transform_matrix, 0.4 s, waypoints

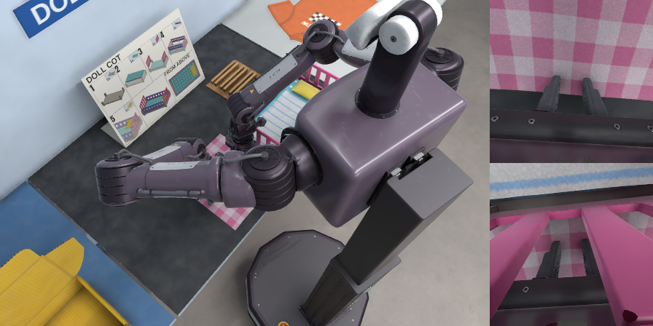R 394 67 13, 0 0 -100, -96 -28 0, 29. L 341 247 14, 0 0 -100, -96 -28 0, 30. Base. Camera -198 466 1203, 42 -29 -86, -56 -83 0
right matrix: 0.281 -0.960 -0.001 0.394 -0.960 -0.281 -0.001 0.067 0.001 0.002 -1.000 0.013; gripper: 0.029
left matrix: 0.284 -0.959 -0.002 0.341 -0.959 -0.284 0.001 0.247 -0.002 0.002 -1.000 0.014; gripper: 0.030
base: 0.000 0.000 0.000

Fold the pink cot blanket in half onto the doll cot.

right matrix: 0.281 -0.960 -0.001 0.393 -0.960 -0.281 -0.005 0.071 0.004 0.003 -1.000 0.012; gripper: 0.010
left matrix: 0.284 -0.959 -0.003 0.340 -0.959 -0.284 -0.001 0.250 0.000 0.003 -1.000 0.012; gripper: 0.011
